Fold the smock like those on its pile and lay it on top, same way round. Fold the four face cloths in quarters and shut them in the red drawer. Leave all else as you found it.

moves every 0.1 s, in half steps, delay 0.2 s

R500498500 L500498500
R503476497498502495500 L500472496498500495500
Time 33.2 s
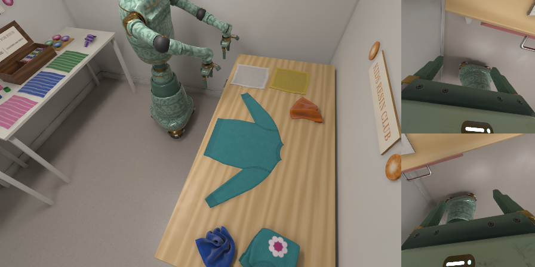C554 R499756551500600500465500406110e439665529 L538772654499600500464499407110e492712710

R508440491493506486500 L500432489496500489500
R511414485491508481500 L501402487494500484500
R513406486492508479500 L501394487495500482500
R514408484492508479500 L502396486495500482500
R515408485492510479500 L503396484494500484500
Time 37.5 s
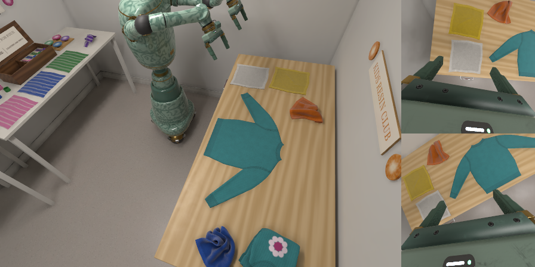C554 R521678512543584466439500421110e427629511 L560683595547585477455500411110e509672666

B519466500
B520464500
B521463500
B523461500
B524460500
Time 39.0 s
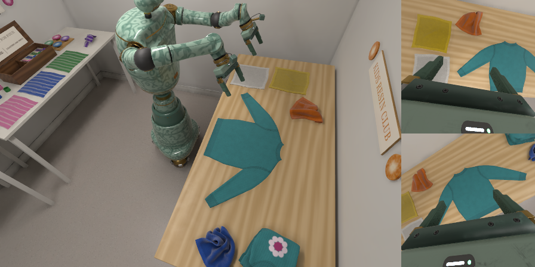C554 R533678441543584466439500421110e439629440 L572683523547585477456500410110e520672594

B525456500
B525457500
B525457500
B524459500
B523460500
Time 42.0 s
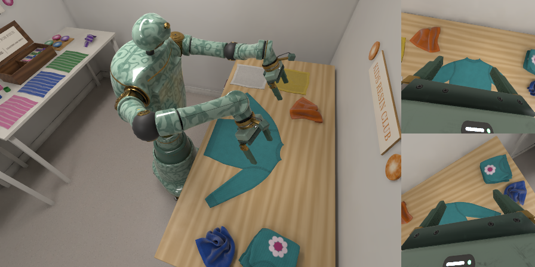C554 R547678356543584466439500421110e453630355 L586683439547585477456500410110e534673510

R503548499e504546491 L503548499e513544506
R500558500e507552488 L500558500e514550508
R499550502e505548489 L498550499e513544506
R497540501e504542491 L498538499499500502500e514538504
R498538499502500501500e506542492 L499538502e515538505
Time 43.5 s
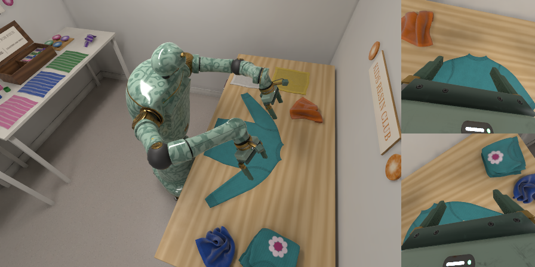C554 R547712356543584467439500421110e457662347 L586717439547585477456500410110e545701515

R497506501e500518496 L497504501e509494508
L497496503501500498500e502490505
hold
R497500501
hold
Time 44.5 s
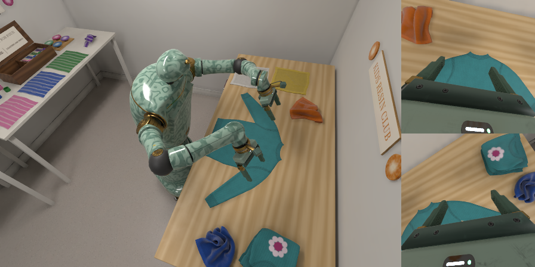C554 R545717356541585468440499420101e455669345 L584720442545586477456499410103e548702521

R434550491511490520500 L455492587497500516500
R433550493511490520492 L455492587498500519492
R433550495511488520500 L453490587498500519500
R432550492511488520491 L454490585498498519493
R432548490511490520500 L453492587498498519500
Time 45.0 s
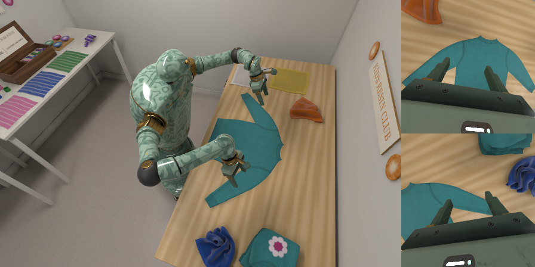C554 R525732354527594482450498414076e442677337 L572718466531591473457489411081e544699548

R432548492510490522492 L453492587496500518493e461498579
R433548493510490522500 L453490587497500516500e458504576
R433548493513490521491 L455492587499500517493e454500571
R434546491511488520500 L456490586498500519500e444492574
R436544492509490519500 L457490579497500516500e443492565
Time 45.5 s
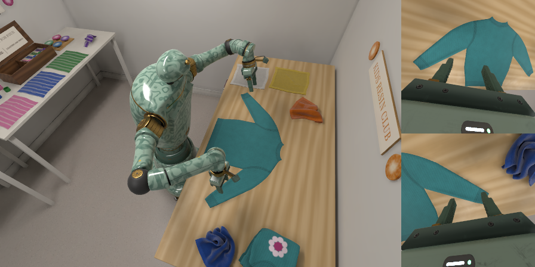C554 R509743352512599492458498409059e434684334 L561716487519594471459481411067e536699565

R459526495506494511500 L471494551500500511500e466498538
R486510498 L489500519
L501500503501500503500
hold
hold
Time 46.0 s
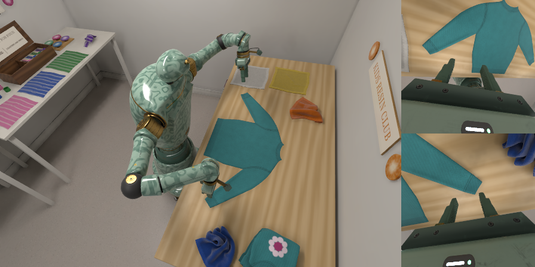C554 R497752350501600500465500406050e427689333 L553714502509595470461476411060e526698578

hold
hold
hold
hold
R497524497500508500497
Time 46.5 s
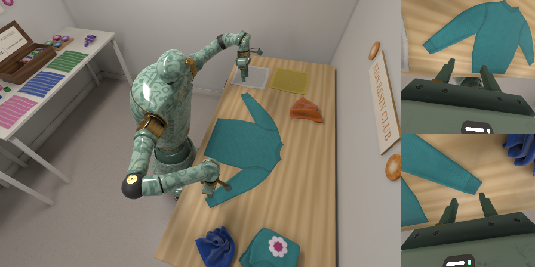C554 R497752350500600500465500406050e427689333 L553714502509595470462476411060e526698578

R495550491500518500495
R495564487500522500500
R495562487500524500497
R494560489500524500500
R493556490500520500500
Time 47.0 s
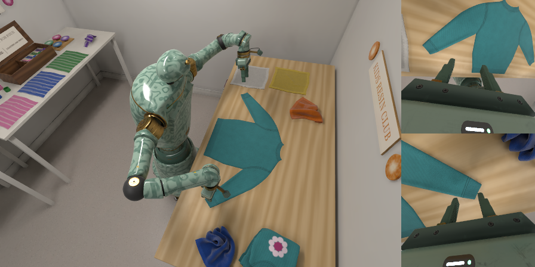C554 R497763348500600500453500411042e427692332 L553714502509595470462476411060e526698578

R494536493500512500500
hold
hold
R499498502
hold
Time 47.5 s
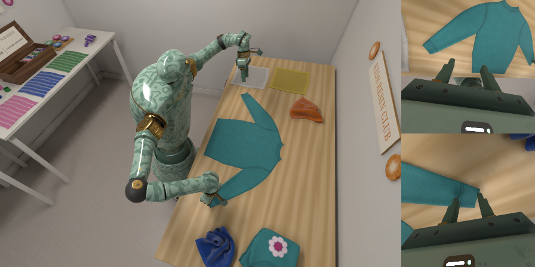C554 R495772346499600500443500418042e428695332 L553714502509595470462476411060e526698578

R500502500
R500504500
R499504502
R499504502
R498504499
R498504499
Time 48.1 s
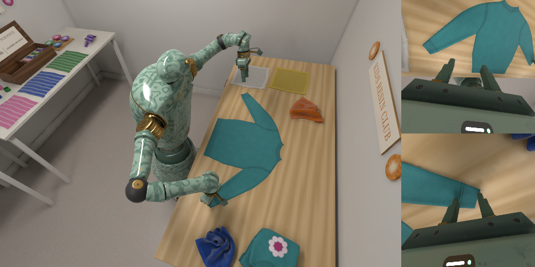C554 R496773347500600500443500418042e428695332 L553714502509595470462476411060e526698578

R500504500
R500506500
R500506500
R499504502
R499504502
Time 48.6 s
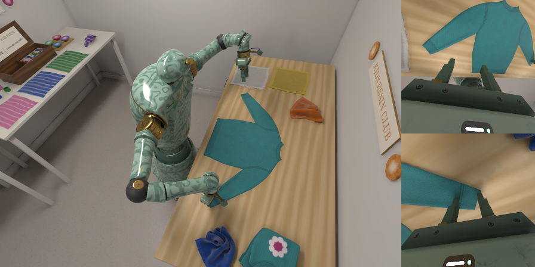C554 R496774346499600500443500418042e429696332 L553714502509595470462476411060e526698578

R497504501
R498502499
hold
hold
hold
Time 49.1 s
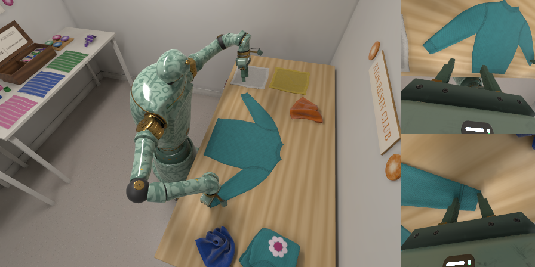C554 R495776347500600500443500418042e429696332 L553714502509595470462476411060e526698578

R500500500
R500502500
R499504502
R499506502e498510499
R500506500e498512499
R498506499
R498500499
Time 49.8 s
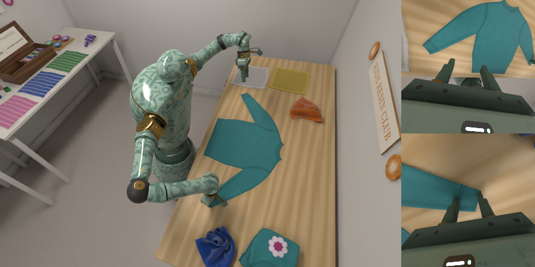C554 R496777347500600500443500418042e429697332 L553714502509595470462476411060e526698578

hold
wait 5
R500502500
R500504500
hold
hold
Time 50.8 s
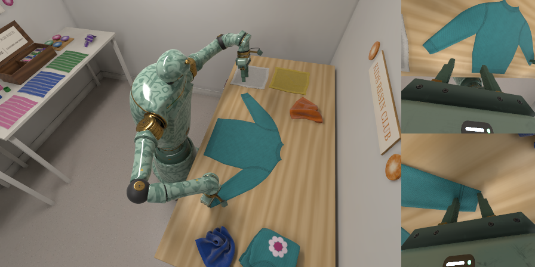C554 R496777347500600500443500418042e429698332 L553714502509595470462476411060e526698578

R498504499
R498504499500500500495
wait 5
R500506500
hold
R498504499
hold
hold
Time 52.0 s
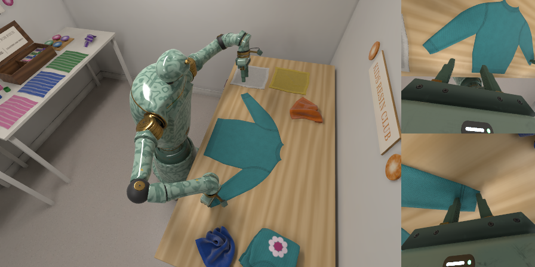C554 R495777347499600500443500418037e429698331 L553714502509595470462476411060e526698578

hold
hold
hold
hold
R500506500
hold
hold
R498504499
hold
hold
hold
hold
hold
R500506500
hold
hold
R498504499
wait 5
R500506500
hold
hold
R498504499
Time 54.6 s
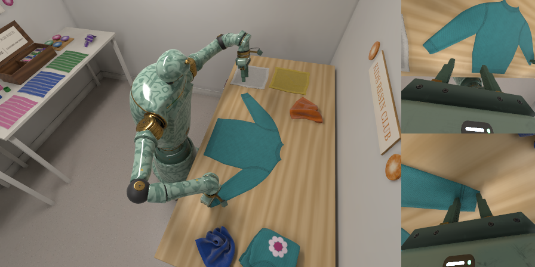C554 R496777347500600500443500418037e429698331 L553714502509595470462476411060e526698578

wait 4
R500506500
hold
hold
R498504499
hold
hold
hold
R500506500
hold
R498504499500500500494
hold
hold
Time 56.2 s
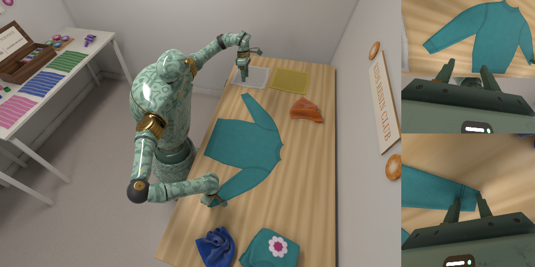C554 R496777347499600500443500418037e429698331 L553714502509595470462476411060e526698578

hold
R499506502502500501495
hold
R498504499500500500495
hold
R498506499500500500494
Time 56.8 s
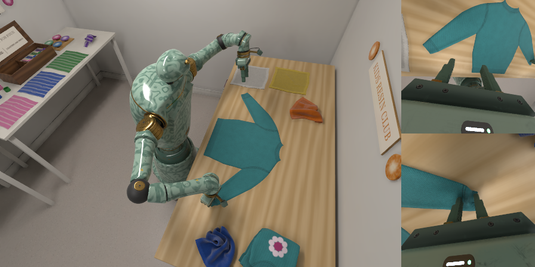C554 R496777347499600500443500418026e429698331 L553714502509595470462476411060e526698578

hold
R498504499500500500495
hold
R499506502500500500497
hold
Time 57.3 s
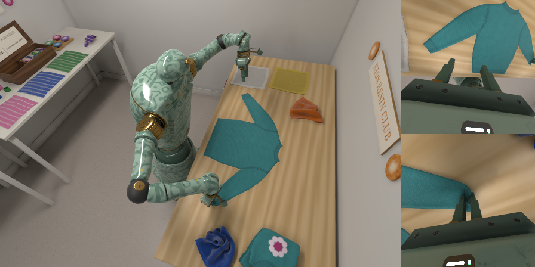C554 R496777347500600500443500418011e429698331 L553714502509595470462476411060e526698578

R498504499502500501497
hold
hold
hold
R498506499
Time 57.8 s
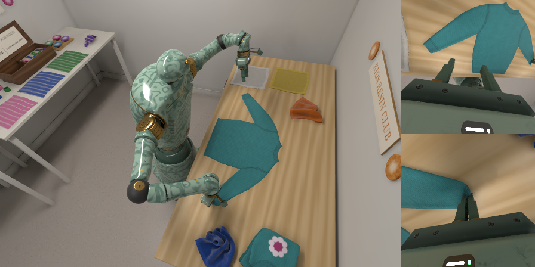C554 R496777347499600500443500418004e429698331 L553714502509595470462476411060e526698578

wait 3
R499478506
R501452512497500501500
R504436521497498501500
R505434533497496503500
R511438544494496504500
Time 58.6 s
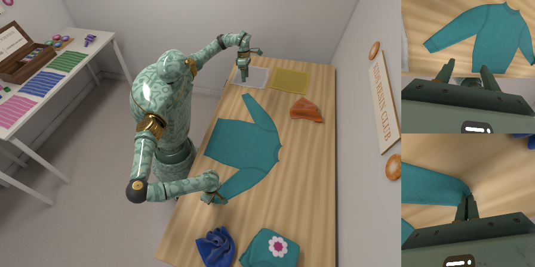C554 R496770348499600499443499418004e428697332 L553714502509595470462476411060e526698578

R514442554492494503500
R516446564492494503500
R516448573491492505500
R519454581490492507500
R521460588489492506500
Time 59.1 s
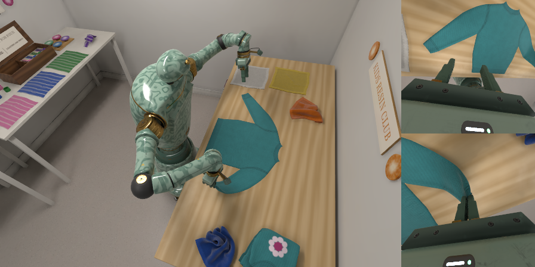C554 R499755362497600493447492416004e435689333 L553714502509595470462476411060e526698578

R523468593489490506500e592454540
R525474598489490506500e598454551
R525480603489490506500
R526486605487490505500
R525496607487490505500
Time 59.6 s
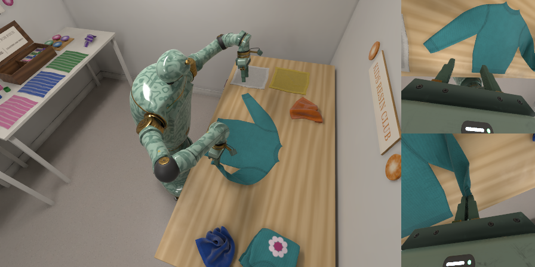C554 R506745386492598481455480413004e459677342 L553714502509595470462476411060e526698578

R526502605489490506500
R525510603489490506500
R524516600489490506500
R526524596489490504500
R523530591489490504500
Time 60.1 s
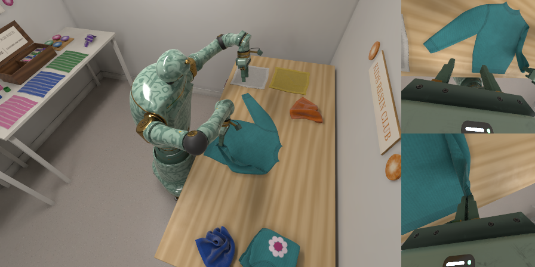C554 R512746414489594468465466413004e485672366 L553714502509595470462476411060e526698578

R522538584489490504500
R519542576491492505500
R517548566494494504500
R516552557495494502500
R515558546495494502500
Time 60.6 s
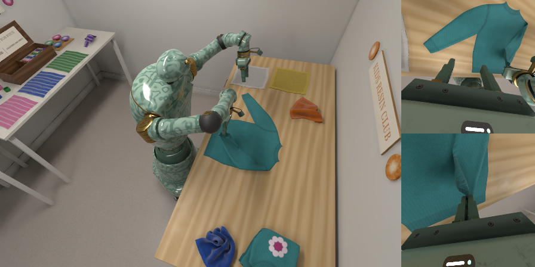C554 R518755437487590458473456414004e500677394 L553714502509595470462476411060e526698578

R511560535496496500500e515550550
R507562525497496501500e512552533
R505560513
R504536506
R499512502
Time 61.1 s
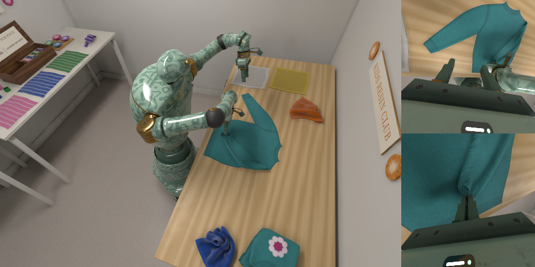C554 R521771447487588454477452415004e505689410 L553714502509595470462476411060e526698578

hold
hold
hold
R500500500500500500526
hold
hold
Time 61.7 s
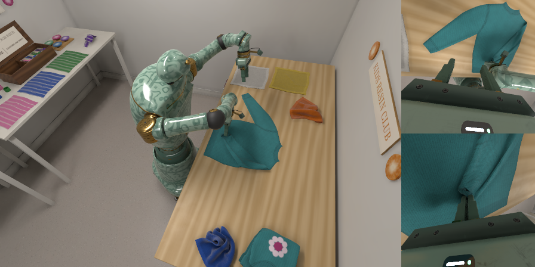C554 R521774447488588454478452415004e505693412 L553714502509595470462476411060e526698578

hold
R498496504500500500506
R498484514
R499474522500502500504
R500458515505506498500
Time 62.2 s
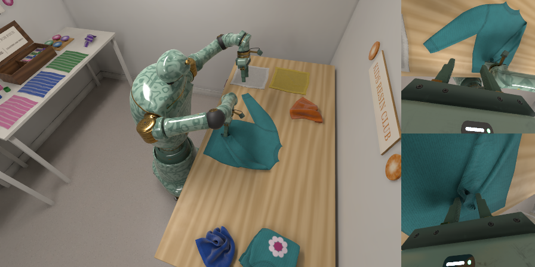C554 R521773447488588454477452415036e505692412 L553714502509595470462476411060e526698578

R500450504511510496500
R503446499513512495500
R503452499512512497500
R502470501507508499500
R500490500502504501503
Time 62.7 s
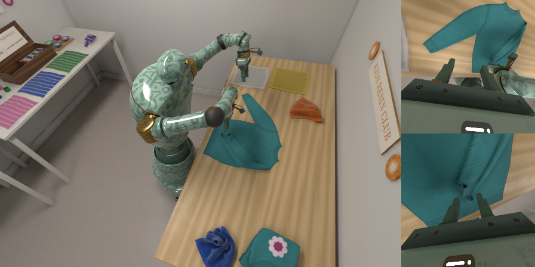C554 R521763450487591460471458414040e504686409 L553714502509595470462476411060e526698578

hold
hold
hold
hold
R502474470508500492500 L505524518505496502497
R505448439516502488500 L514550537511490505494
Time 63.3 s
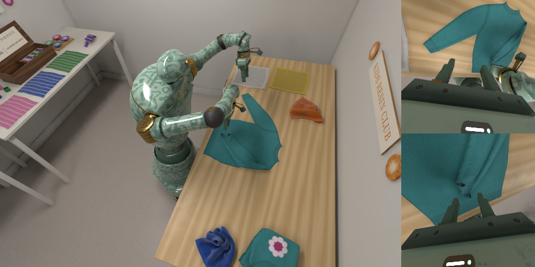C554 R522759450486592464468461414043e504684407 L553714502509595470462476411060e526698578

R505438424522504485500 L516560544513488506500
R504438425522504485500e460476387 L516558544513488506497
R506438426521502487500 L515558546513488506500
R506438426521502487500 L515560546515488506497
R506438426519504486500 L516560544515488506500
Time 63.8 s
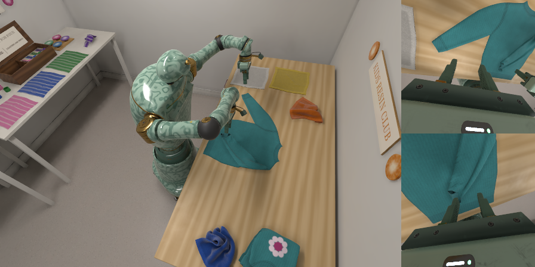C554 R523747436495597477463477410043e497678384 L557726511507597479470482407051e522701582

R505436428519504486500 L516558544514488504497
R505436428521504487500 L518558545514488504500
R503436427521502487500 L516558544513488506497
R506436426519502486500 L516558544513488506500
R505442433518504488500 L515552541514488504500
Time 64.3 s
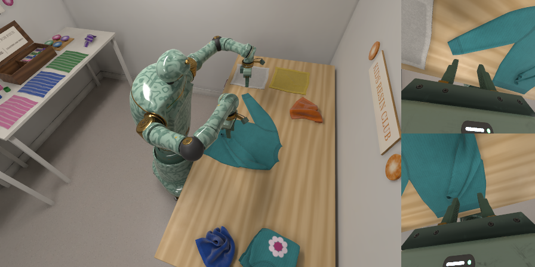C554 R525731417507600497459500409043e480674359 L562742523503600491481492402045e518704585

R503462458512502492500 L510532528510492502500
L502512510
L499500502500500500500
R499500502
L500500500500498500497
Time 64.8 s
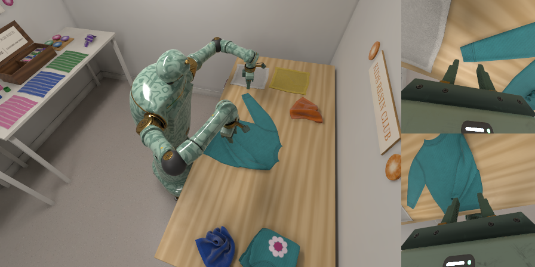C554 R526719403516598510458516411043e466675347 L565753531500600500489500401042e517706585

L497516501500488500500
L497534503500476500497
L496542505500470500500
L495542507498470499497
L495542507499470497500
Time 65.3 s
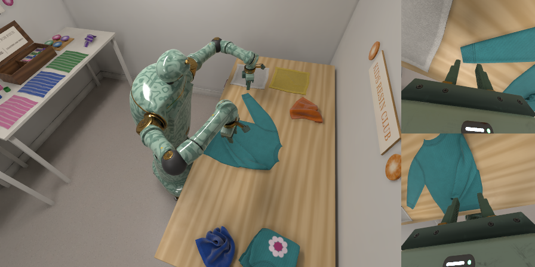C554 R526719403516598509458515411043e466674348 L564757531500600500498500400036e517707586

L496542505501470498497
L494542504500470500500
L494540504500472500500
L497536503500482500500
L500530500
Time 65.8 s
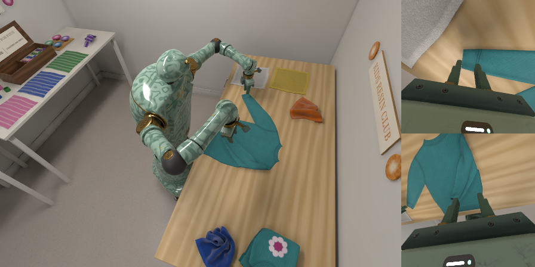C554 R526719403516598509458515411043e466674348 L563768532500600500526500403030e515709587

L500518500
hold
hold
hold
hold
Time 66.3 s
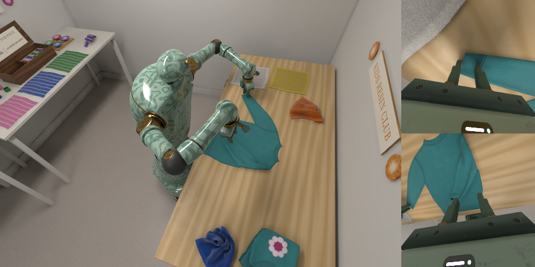C554 R526719403516598509458515411043e466674348 L563775533500600500533500406030e515710587

L500502500
L498506499
L498506499
L500506500
L499506502
L497506501
L500500500
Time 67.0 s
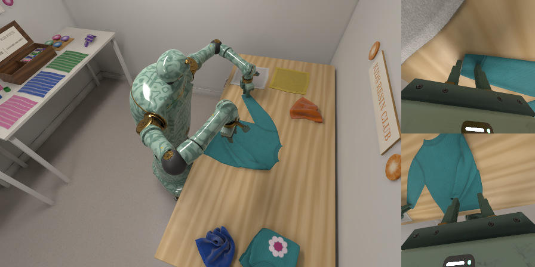C554 R526719403516598509458515411043e466674348 L563776532500600500533500406030e515711586

hold
hold
hold
hold
hold
hold
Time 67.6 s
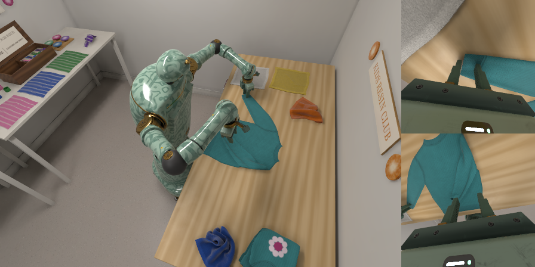C554 R526719403516598509458515411043e466674348 L563776532500600500533500406030e515711586

L497502501
hold
L498504499
L500504500
hold
L499504502500500500492
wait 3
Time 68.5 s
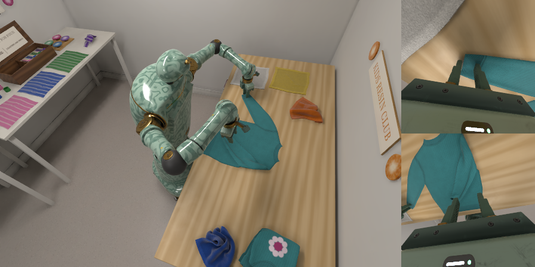C554 R526719403516598509458515411043e466674348 L563776532500600499533499406022e515711587

L497504501500500500493
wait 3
L499506502
hold
L499504502
hold
hold
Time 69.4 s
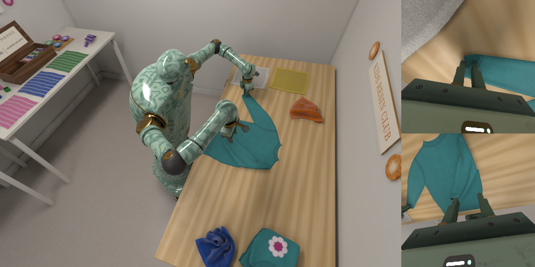C554 R526719403516598509458515411043e466674348 L563776532501600499533499406015e515711587

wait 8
L499506502
hold
L499504502
hold
hold
hold
hold
hold
hold
hold
L499506502
hold
L499504502
hold
hold
hold
hold
hold
hold
L499506502
hold
L499504502
hold
hold
hold
hold
hold
L499506502
hold
L499504502
hold
hold
hold
L499506502502500501494
hold
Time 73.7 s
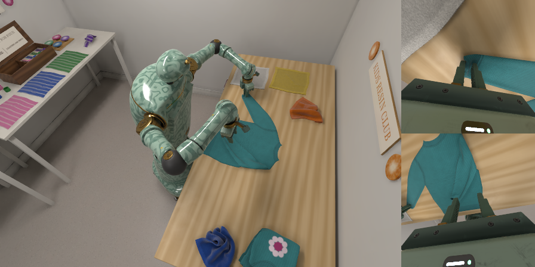C554 R526719403516598509458515411043e466674348 L563776532501600499533499406015e515711587

L499504502
L499504502500500500497
hold
L497506501502500501505
L497504501502500501495
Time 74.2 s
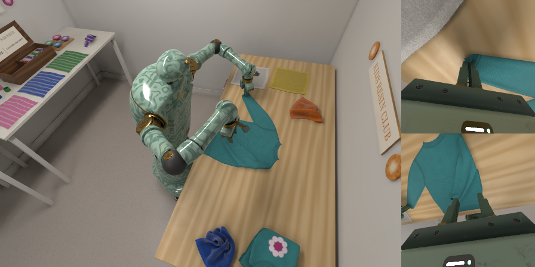C554 R526719403516598509458515411043e466674348 L563776532501600499533499406004e515711587

hold
L499506502
hold
L499504502
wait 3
R499500493 L497480497
R497500486503500499500 L494454493502504501500
